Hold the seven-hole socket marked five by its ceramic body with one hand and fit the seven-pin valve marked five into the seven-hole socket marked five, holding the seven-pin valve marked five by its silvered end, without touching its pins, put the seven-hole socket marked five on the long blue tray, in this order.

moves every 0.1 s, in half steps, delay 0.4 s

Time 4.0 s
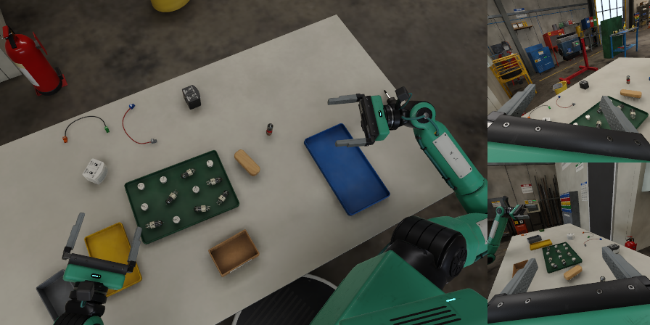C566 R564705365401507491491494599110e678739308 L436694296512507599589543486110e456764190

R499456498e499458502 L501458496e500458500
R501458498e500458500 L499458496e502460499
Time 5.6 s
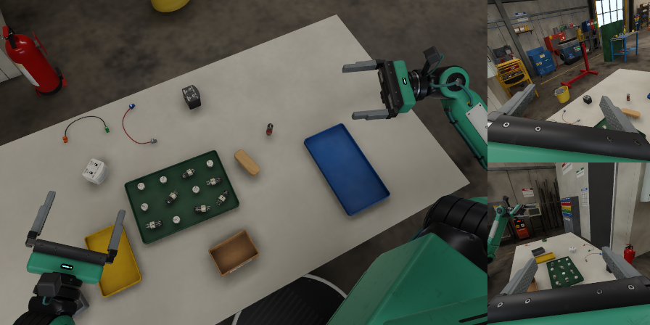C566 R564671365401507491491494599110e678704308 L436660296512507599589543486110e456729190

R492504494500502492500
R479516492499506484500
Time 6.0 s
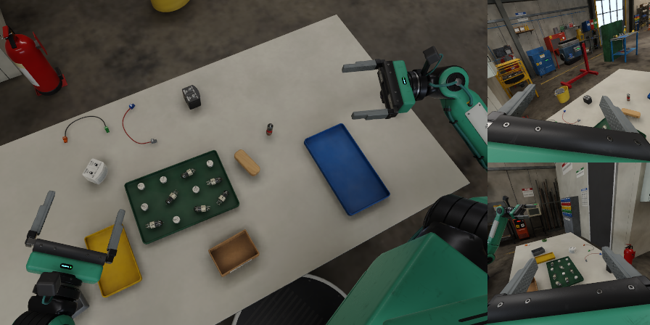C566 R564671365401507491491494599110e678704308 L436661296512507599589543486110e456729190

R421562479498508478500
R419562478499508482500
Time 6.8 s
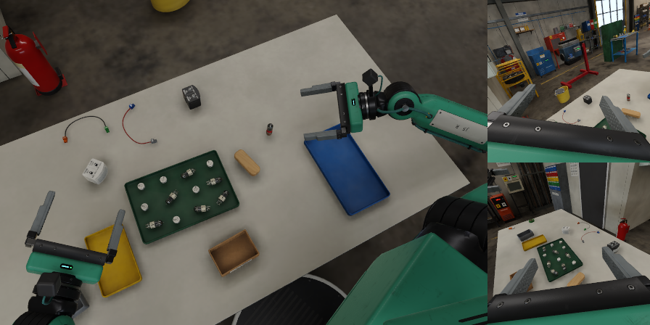C566 R539691360405531500499498600110e680682328 L436660296512507599589543486110e456729190

R464530490500504494500e461518536
R466530489498502494500e463556517
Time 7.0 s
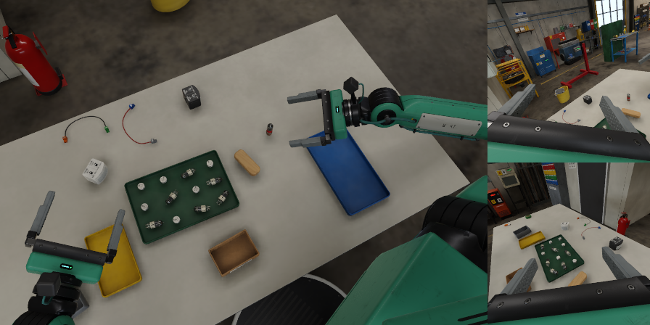C566 R533696359406535500500498600110e677673339 L436661296512507599589543486110e456729190

R466528489498502494500e460590499
R461530486500502494500
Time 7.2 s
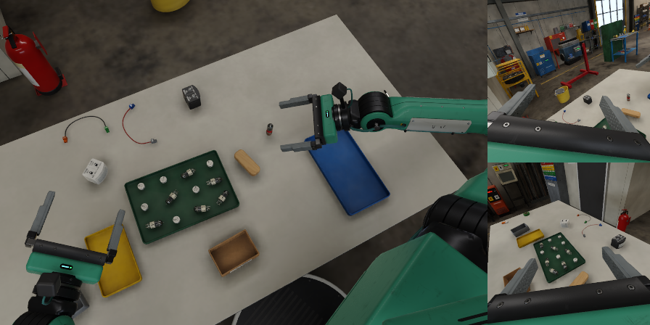C566 R528700357407537501501499600110e672670345 L436660296512507599589543486110e456729190

R446542484500504492500
R430556481499504488500
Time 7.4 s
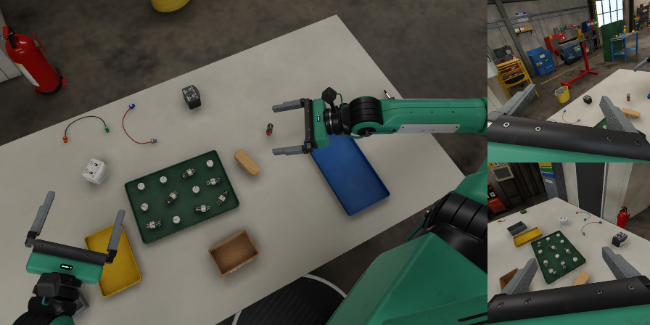C566 R524703357408539502502499600110e668672349 L436660296512507599589543486110e456729190

R421562479498504486500
R421564477498504486500
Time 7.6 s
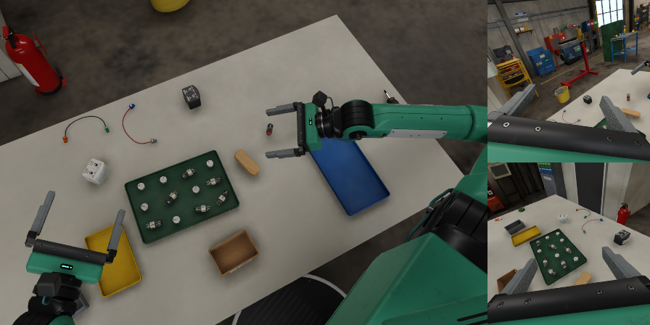C566 R520707356409541503503499600110e664681349 L436660296512507599589543486110e456729190

R424564476498504486500
R427564477500506485500
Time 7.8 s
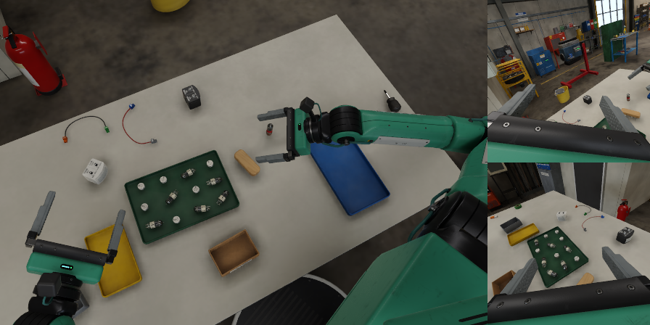C566 R514712354411544504504500600110e658694347 L436660296512507599589543486110e456729190

R427564479500506485500
R427566479497506484500
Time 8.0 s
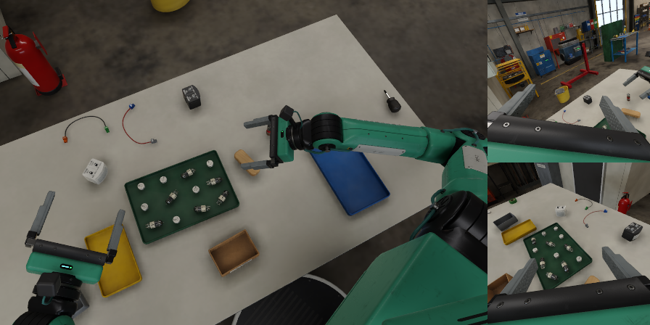C566 R505719353413549505506500600110e647707346 L436660296512507599589543486110e456729190

R430570481498508480500e404538484
R437570483498508478500e409522495
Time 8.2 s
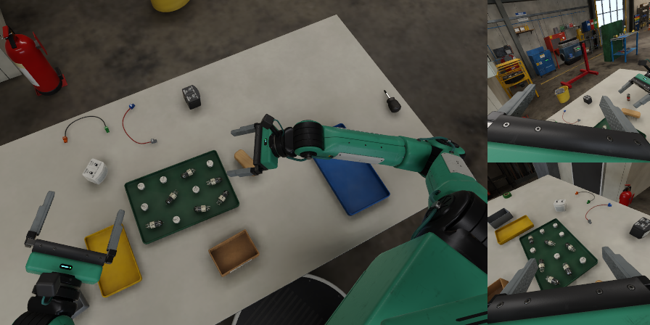C566 R496726350416554506507500600110e636716344 L436660296512507599589543486110e456729190

R457554487498508480500e430512497
R479536493499506484500
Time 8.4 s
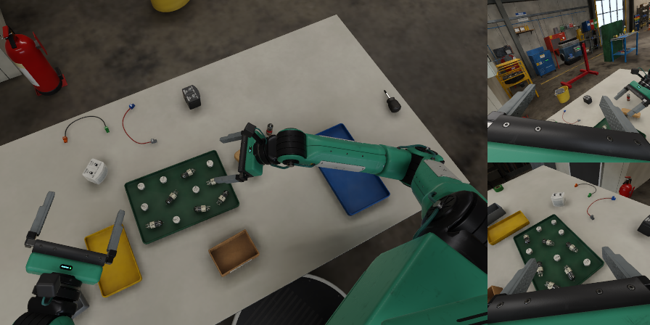C566 R488733348419558508509500600110e626723341 L436660296512507599589543486110e456729190

R495516497499504490500
hold
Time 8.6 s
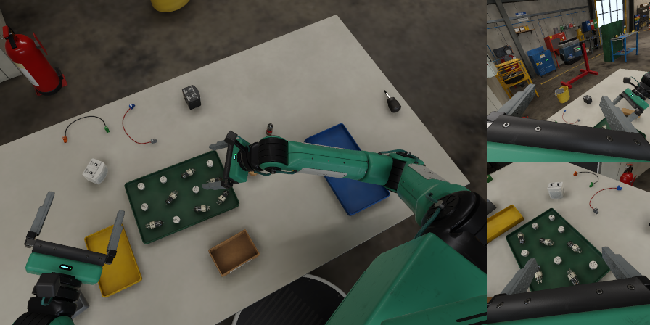C566 R480741346424564509512500599110e615728339 L436660296512507599589543486110e456729190

hold
hold
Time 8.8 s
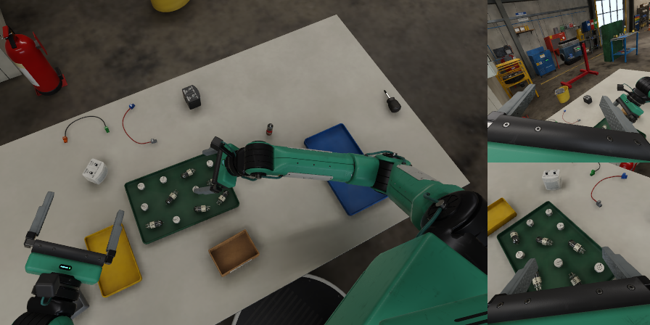C566 R476747345429570511515500599110e607729339 L435661296512507599589543486110e456729190

hold
hold
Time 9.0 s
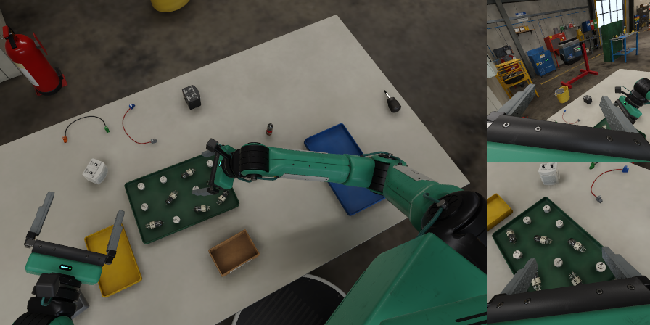C566 R476748345431572511516500599110e605730338 L436660296512507599589543486110e456729190

hold
R504498499
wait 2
R501496498
hold
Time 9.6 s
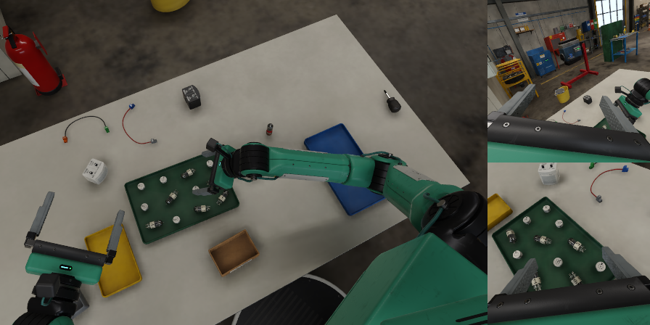C566 R476748345431572511516500599110e605730338 L436660296512507599589543486110e456729190

R495496497500498500500 L504502499496502499500
R486496496500496500500 L508508500489504499500
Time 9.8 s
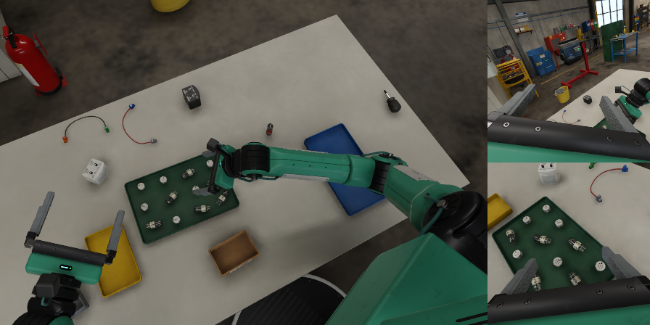C566 R476748345431572511516500599110e605729338 L436660296512507599589543486110e456729190

R474494495500496500484 L520524505479504498491
R460492493500496500500 L540546509470506496500
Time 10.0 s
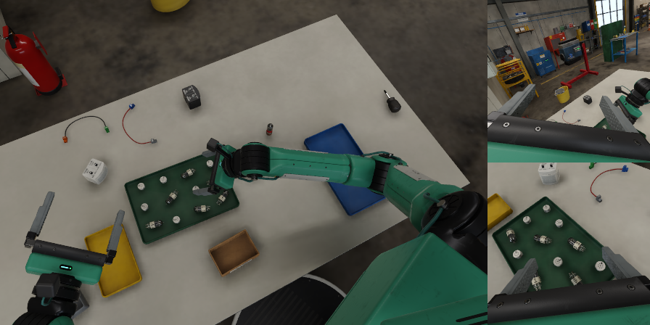C566 R476748345431572511516500599110e605729338 L436660296512507599589543486110e456729190

R454492490499496498485 L556566513468508497486
R454494490 L565578515470510496500
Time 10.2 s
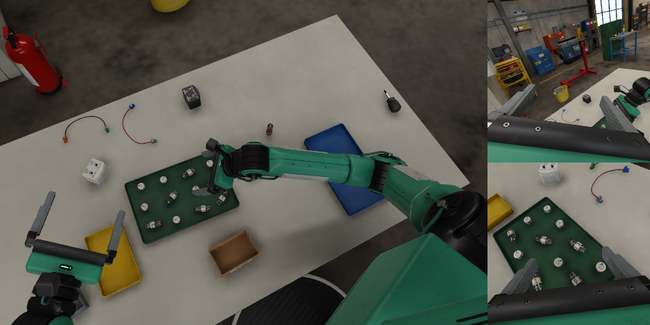C566 R475748345431572511515500599110e604729339 L436661296513509599589542484110e456729189

R454494490500498500490 L570582517472508498489
R454494492 L570582517476506496500
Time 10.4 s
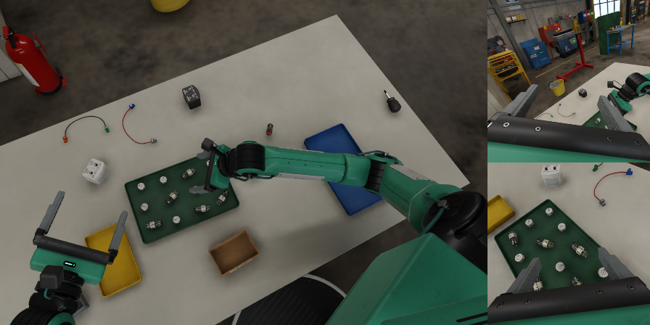C566 R472747345431572510514500599094e602729339 L439664297515518597589540479101e454727189

R454494492500498500490 L570582517476506496490
R454498490500496500500 L570582517479506498500
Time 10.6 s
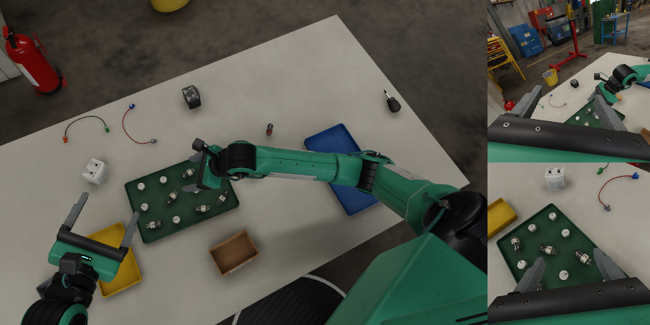C566 R466747344432573509512500599082e596729339 L445672299518529594589536472088e453726189

R452500493500496500490 L568584518479506498489
R454502492 L565584517479506498500
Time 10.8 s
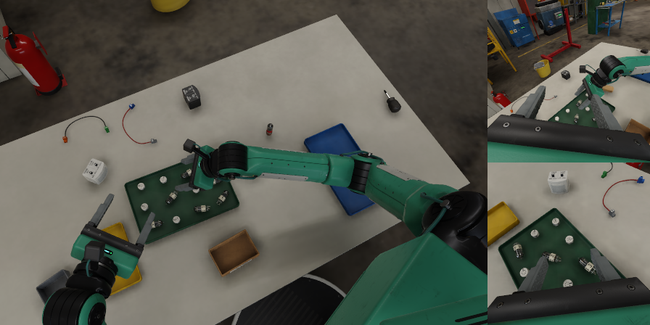C566 R461746343432573508512500599072e591729338 L452682301521538590589532466077e454727188

R454502492500498500490 L565584517479506498490
R454506492 L565584515479506498500
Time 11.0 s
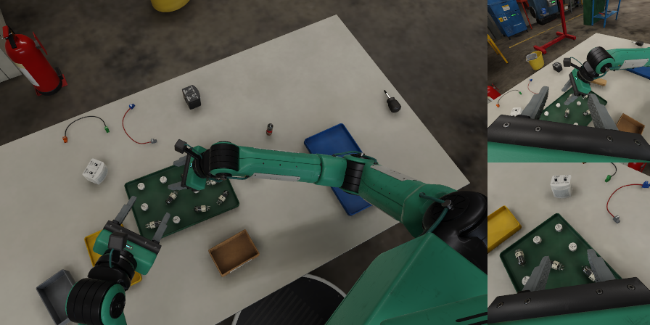C566 R456746342432573508511500599062e585729338 L459691303524545586588527462067e457729189

R454508492500498500488 L563586515478506496488
R456514492500496500500 L561586516476508496500
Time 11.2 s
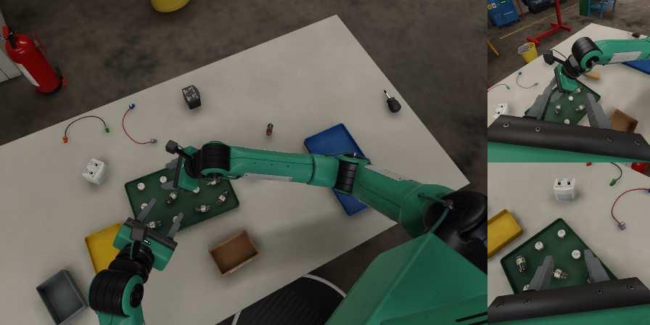C566 R451746342432573507510500600052e580728338 L466700305526551582588523458056e460731189

R461520495 L558590514474508497494
R465528495500498500500 L554590516472508498500
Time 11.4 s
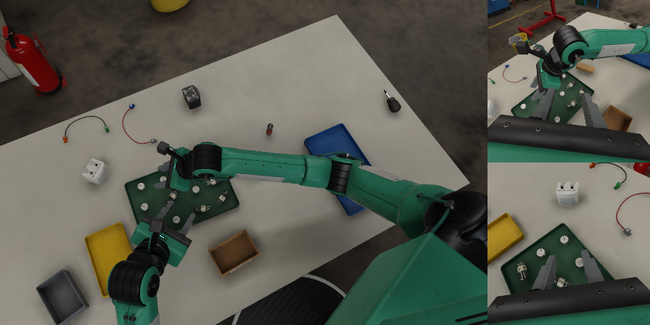C566 R445747341432573506509500600042e575727337 L473709307528557577587519454046e463733190

R474528495500498500500 L545582512474506497500
R484526496 L529560506480504497500
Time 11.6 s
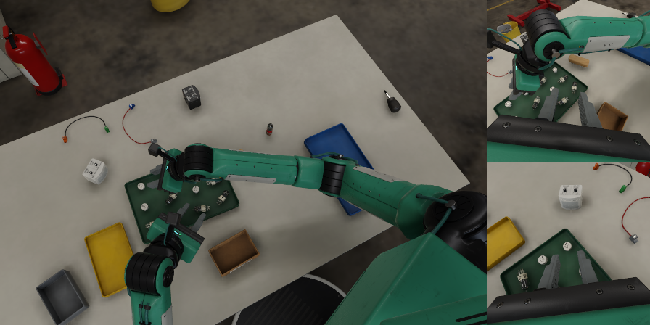C566 R440748340432573505508500600030e570727336 L480719309531563571586514451034e467735192

R495518497500498500497 L515538502487502499500
hold
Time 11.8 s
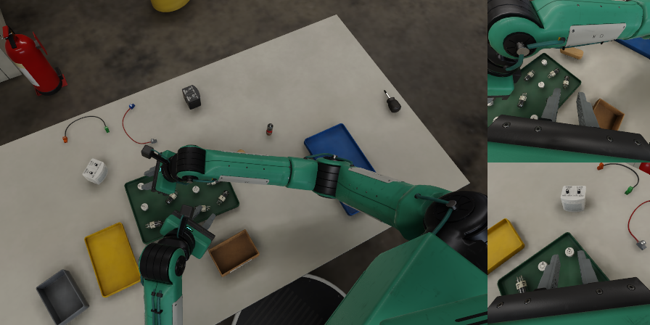C566 R436751340432573505507500600030e566726335 L486729311533569564584508447028e469737194

hold
hold
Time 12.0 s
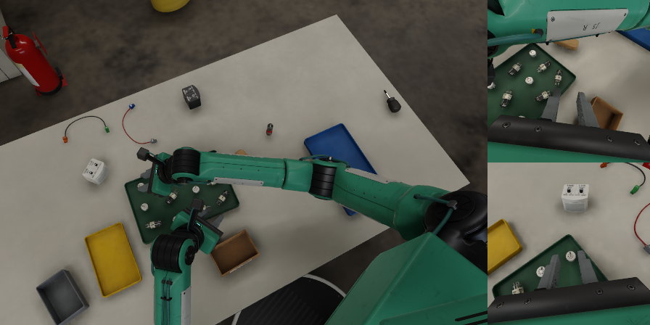C566 R433755339432573504506500600030e564725333 L490737312536574556583502445028e472737197

hold
hold
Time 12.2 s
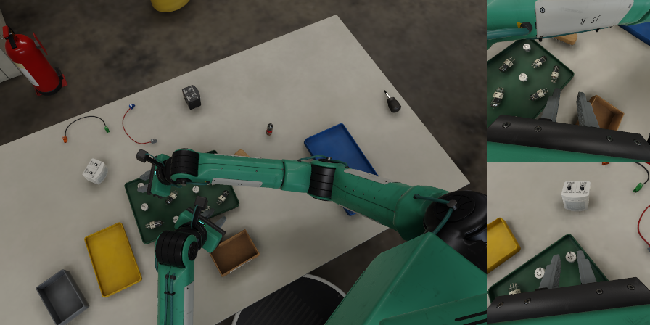C566 R432756339432574503505500600027e563725333 L491741312536577553583500444028e472738198

hold
hold
hold
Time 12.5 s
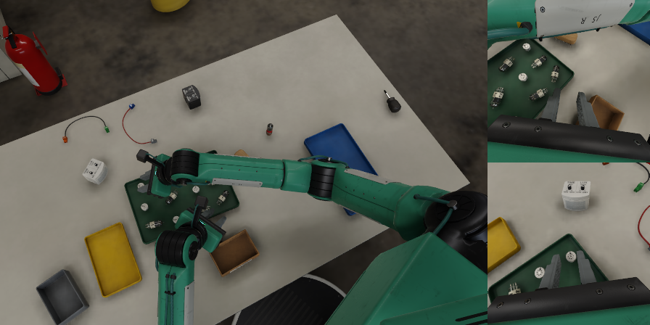C566 R433756339432573503505500600027e563725333 L491741312536577553583500444028e472738198

L503498497
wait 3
R500500500
R498504501
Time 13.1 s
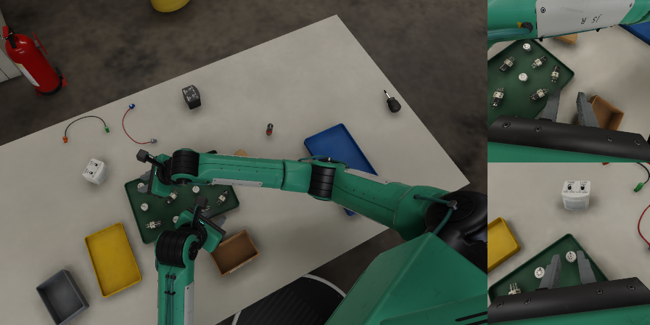C566 R433756339432573503505500600027e563725333 L491740312536577553583500444028e472738198

R496508499501502502500
R496508499
R498508499
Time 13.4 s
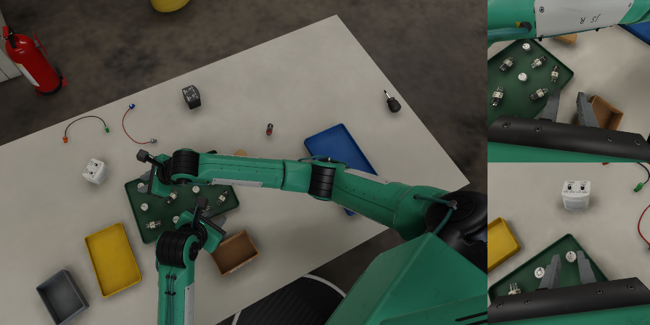C566 R433756339432573503505500600027e563725333 L491740312536577553583500444028e473738198

R498508501
R498510501
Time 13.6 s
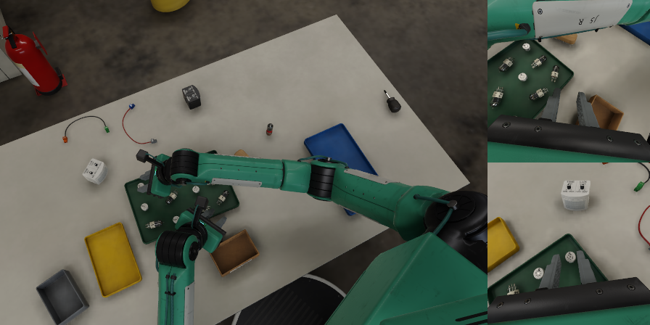C566 R432757340432573503505500600027e563725333 L491740312536577553583500444028e473738198

R500510500
R501508498
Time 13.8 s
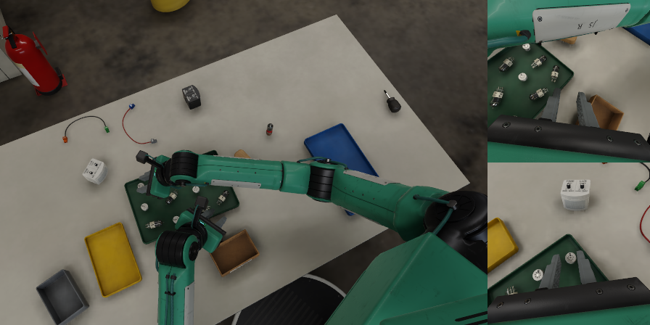C566 R431758340432573504506500600027e562726332 L491741312536577553583500444028e473738198

R501508498
R502510499
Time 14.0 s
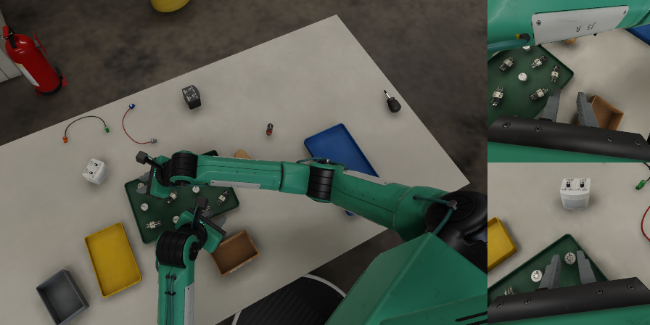C566 R431760340432573504506500600027e562726332 L491740312536577553583500444028e472738198

R502510499
R502510499
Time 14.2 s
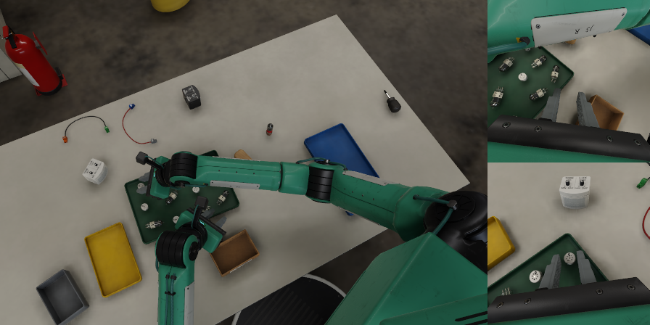C566 R431761340432573504506500600027e562726331 L491740312536577553583500444028e473738198

R501508498
R501510498
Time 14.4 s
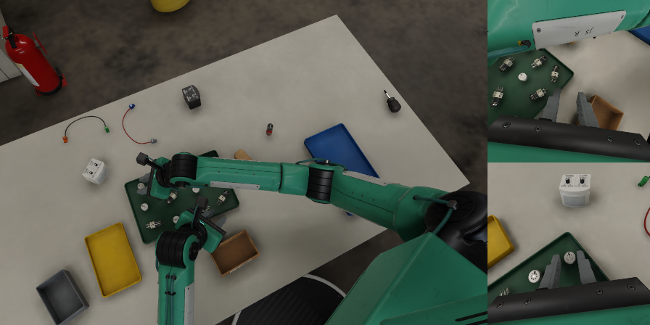C566 R431762340432573504506500600027e562726331 L491740312536577553583500444028e473738198

R502498499
hold
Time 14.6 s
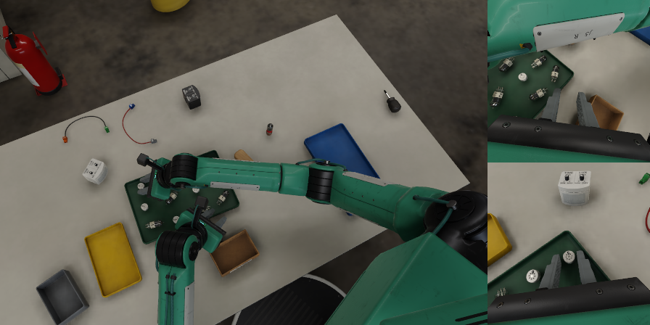C566 R431763340432573504506500600027e562726331 L491740312536577553583500444028e473738198

hold
hold
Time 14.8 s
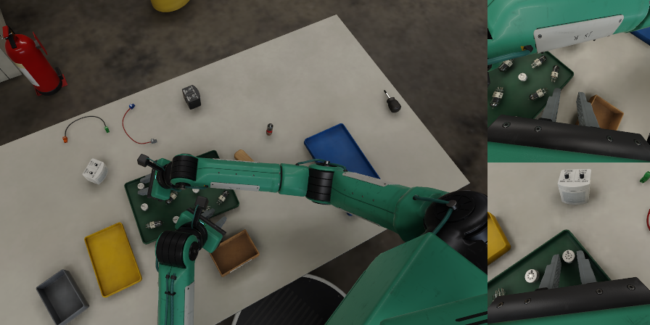C566 R431764340432573504506500600028e562726330 L491740312536577553583500444028e473738198

hold
hold
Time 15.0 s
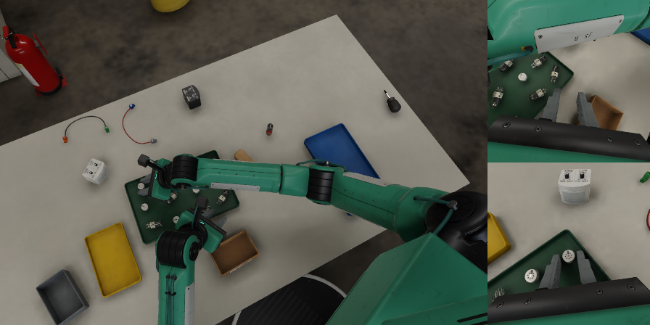C566 R431764340432573504506500600027e562726330 L491740312536577553583500444028e473738198

R502498499500500500472
R502496499
hold
R500496500
